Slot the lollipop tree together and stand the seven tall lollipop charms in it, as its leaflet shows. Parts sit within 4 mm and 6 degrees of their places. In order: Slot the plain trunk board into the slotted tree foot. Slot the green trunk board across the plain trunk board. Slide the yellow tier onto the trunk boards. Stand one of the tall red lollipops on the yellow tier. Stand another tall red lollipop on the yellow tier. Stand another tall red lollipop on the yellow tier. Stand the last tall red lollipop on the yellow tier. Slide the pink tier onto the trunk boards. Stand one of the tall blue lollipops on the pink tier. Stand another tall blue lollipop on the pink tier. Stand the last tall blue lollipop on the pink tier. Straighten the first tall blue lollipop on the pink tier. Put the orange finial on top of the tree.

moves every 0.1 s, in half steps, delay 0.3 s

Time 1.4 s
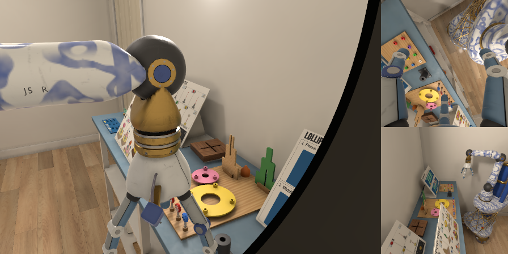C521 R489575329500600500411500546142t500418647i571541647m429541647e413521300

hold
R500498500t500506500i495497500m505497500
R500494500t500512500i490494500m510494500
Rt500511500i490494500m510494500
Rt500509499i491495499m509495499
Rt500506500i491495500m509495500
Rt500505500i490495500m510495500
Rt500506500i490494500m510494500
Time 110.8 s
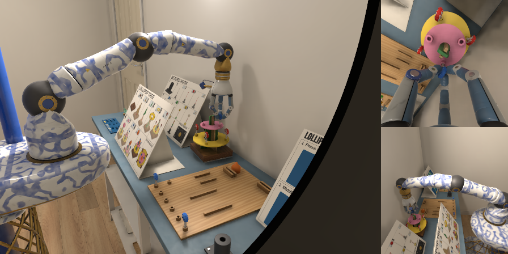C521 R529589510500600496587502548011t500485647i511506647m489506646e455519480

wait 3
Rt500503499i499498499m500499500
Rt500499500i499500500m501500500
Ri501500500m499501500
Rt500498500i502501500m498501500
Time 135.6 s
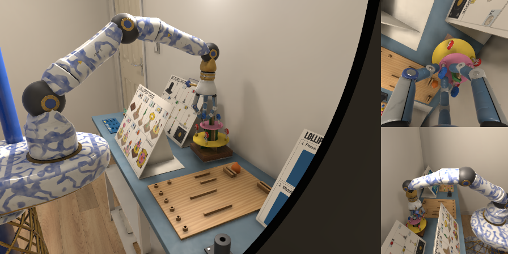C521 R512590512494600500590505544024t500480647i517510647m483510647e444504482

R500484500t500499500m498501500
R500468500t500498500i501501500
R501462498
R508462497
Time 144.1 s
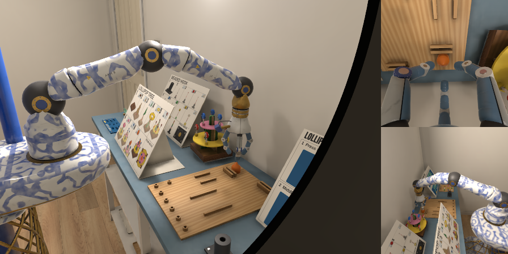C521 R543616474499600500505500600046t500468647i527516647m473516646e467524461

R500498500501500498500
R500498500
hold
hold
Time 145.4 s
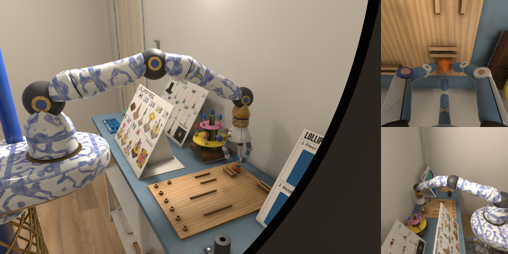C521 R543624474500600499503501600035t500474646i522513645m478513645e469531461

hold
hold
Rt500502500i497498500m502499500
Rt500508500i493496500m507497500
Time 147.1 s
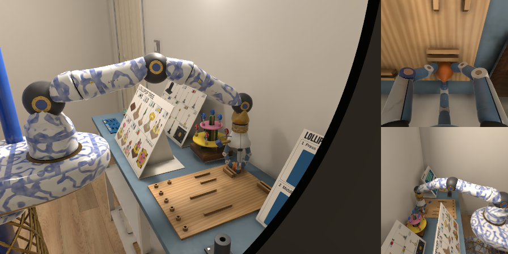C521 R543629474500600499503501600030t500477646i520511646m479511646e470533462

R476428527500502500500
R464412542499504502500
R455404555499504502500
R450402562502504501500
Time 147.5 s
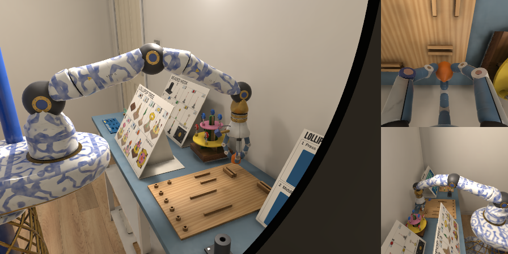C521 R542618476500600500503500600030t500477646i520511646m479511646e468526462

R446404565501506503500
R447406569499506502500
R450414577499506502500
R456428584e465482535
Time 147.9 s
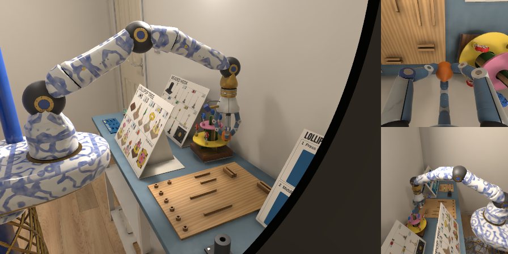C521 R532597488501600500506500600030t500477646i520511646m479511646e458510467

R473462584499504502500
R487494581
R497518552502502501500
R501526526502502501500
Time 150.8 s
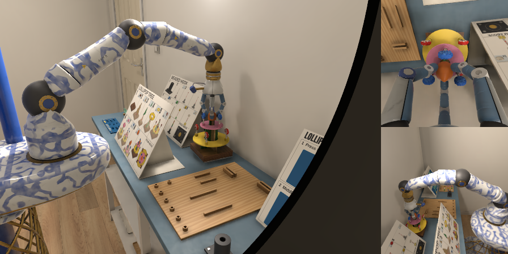C521 R521590515501600499512501599030t500477646i520511646m480511646e450509480

Rt500497500m498501500
Rt500495500i505503500m495503500
hold
Rt500497500m497502500
hold
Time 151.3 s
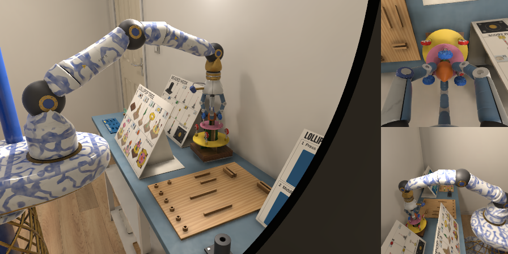C521 R521590515501600499512501599037t500473646i523513647m477513646e450509480

Rt500499500i501501500
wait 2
R498482499
R498462499
R500450500
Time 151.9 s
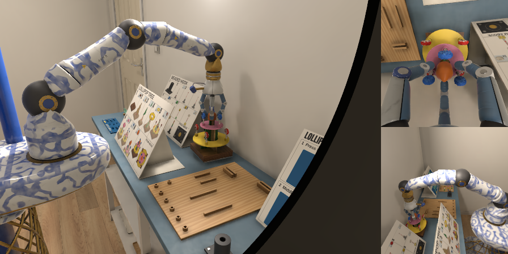C521 R521590515501600499512501599046t500469646i527516647m473515646e450509480

R501448496
R499454480
R498460456t500497500i502502500m497502500
R498462424t500496500i503502500m496502500
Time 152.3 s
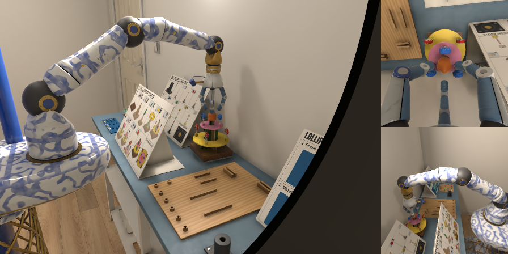C521 R521582515501600499512501599047t500469646i527516647m473515646e449507479

R497464398t500497500m497502500
R496468391t500493500i506503500m494504500
R495472397t500497500i503501500m498502500
R497480421t500493500i506504500m494504500
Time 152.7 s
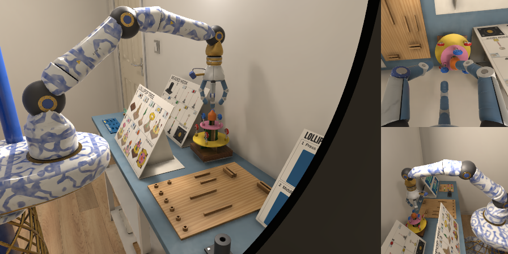C521 R521573503501600500512500599052t500466646i529517647m470517646e446500473

R497488447t500490500i509505500m491505500
R499494474t500491500
hold
hold
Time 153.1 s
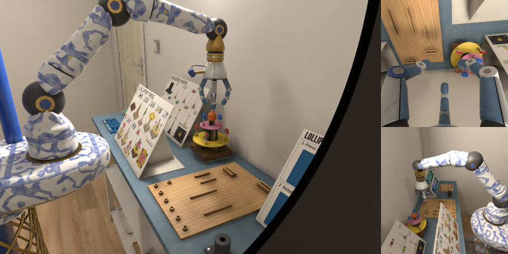C521 R520568483501600500512500599064t500460646i534520647m466520646e442490463

hold
hold
hold
hold
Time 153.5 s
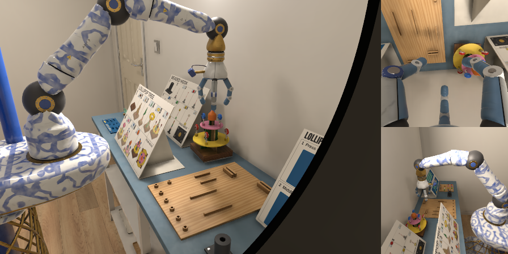C521 R520568481501600499512501599079t500452646i541524647m459524646e442489462

hold
hold
hold
hold
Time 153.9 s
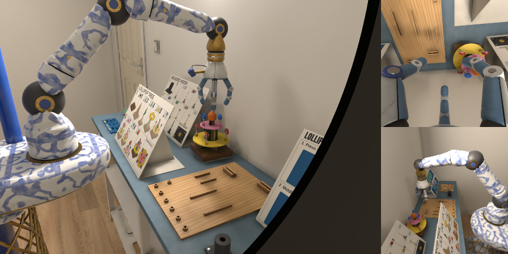C521 R520568481501600499512501599079t500452646i541524647m459524646e442490462

hold
hold
hold
hold
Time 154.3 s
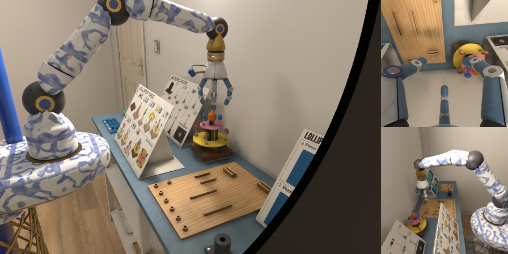C521 R520568481501600499512501599079t500452646i541524647m459524646e442490462

done
